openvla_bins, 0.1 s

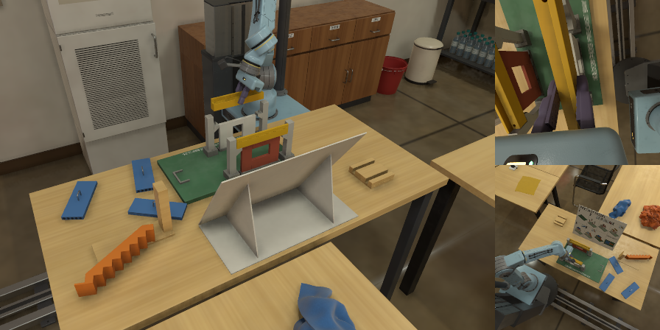R -34 -223 1311, -40 85 35, -51 -52 69, 22. Base. Camera 809, 2 -80 -60

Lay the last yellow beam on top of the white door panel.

128 130 130 128 128 128 41 128 128 128
